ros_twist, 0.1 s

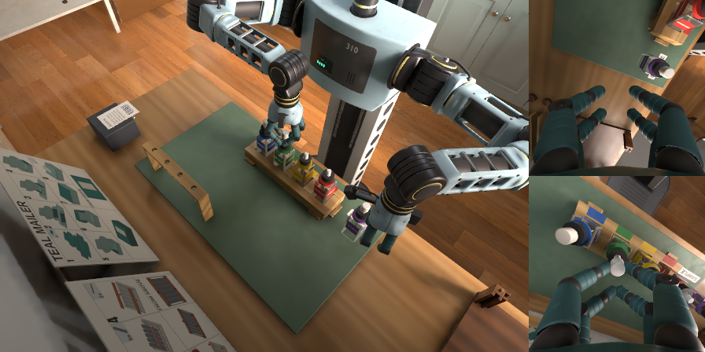R 350 24 985, 0 1 -100, -51 86 1, 13, tips 18 -14 130, 19 16 131, -19 5 127, -19 -6 127. L 432 364 1026, -1 0 -100, -94 -35 0, 30, tips 19 24 131, 19 -23 131, -19 -23 131, -19 23 131. Base. Camera 803 404 1659, -40 -40 -83, -71 70 1

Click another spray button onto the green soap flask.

right_twist: {linear: {x: -0.003, y: 0.002, z: -0.038}, angular: {x: 0.00, y: 0.00, z: 0.00}}
right_gripper: {position: 0.000}
right_thumb: {thumb_x: 0.000, thumb_y: 0.000, thumb_z: 0.000}
right_index: {index_x: 0.000, index_y: 0.000, index_z: 0.000}
right_middle: {middle_x: 0.000, middle_y: 0.000, middle_z: 0.000}
right_ring: {ring_x: 0.000, ring_y: 0.000, ring_z: 0.000}
left_twist: {linear: {x: 0.000, y: 0.000, z: 0.000}, angular: {x: 0.00, y: 0.00, z: 0.00}}
left_gripper: {position: 0.031}
left_thumb: {thumb_x: 0.000, thumb_y: 0.000, thumb_z: 0.000}
left_index: {index_x: 0.000, index_y: 0.000, index_z: 0.000}
left_middle: {middle_x: 0.000, middle_y: 0.000, middle_z: 0.000}
left_ring: {ring_x: 0.000, ring_y: 0.000, ring_z: 0.000}
cmd_vel: {linear: {x: 0.000, y: 0.000}, angular: {z: 0.00}}
